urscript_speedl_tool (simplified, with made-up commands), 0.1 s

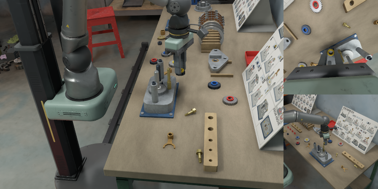R 87 524 949, 1 100 0, -57 0 -82, 23. Camera 638, -5 55 84, 100 9 0

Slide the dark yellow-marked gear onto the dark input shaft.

speedl(in_tool([-0.088, 0.040, -0.154, -0.05, -0.08, 0.33]), a=5)
rq_move(255)
